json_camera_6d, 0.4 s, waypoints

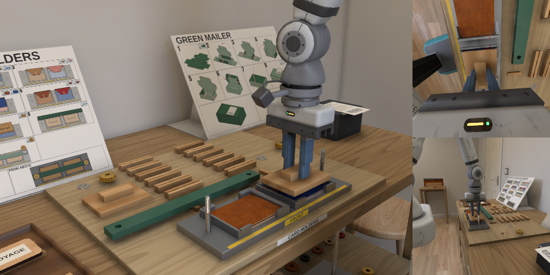R 162 55 741, 2 94 33, -64 -24 73, 23. Base. Camera 1191, -2 -94 -33
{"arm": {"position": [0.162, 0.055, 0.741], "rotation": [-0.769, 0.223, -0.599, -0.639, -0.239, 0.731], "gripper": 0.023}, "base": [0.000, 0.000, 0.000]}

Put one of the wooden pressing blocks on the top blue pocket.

{"arm": {"position": [0.162, 0.066, 0.745], "rotation": [-0.775, 0.223, -0.591, -0.631, -0.243, 0.736], "gripper": 0.013}, "base": [0.000, 0.000, 0.000]}
